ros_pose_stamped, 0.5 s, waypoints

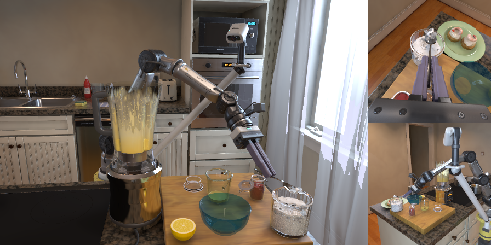R 447 442 162, 72 29 -63, 44 -89 9, 6. Camera 1061 137 464, -96 13 -25, 13 99 1
pose: {position: {x: 0.4469, y: 0.4417, z: 0.1625}, orientation: {x: -0.874, y: -0.223, z: -0.427, w: 0.058}}
gripper: {position: 0.0061}

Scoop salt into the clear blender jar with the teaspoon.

pose: {position: {x: 0.4482, y: 0.4338, z: 0.1779}, orientation: {x: -0.934, y: -0.237, z: -0.264, w: 0.036}}
gripper: {position: 0.0004}
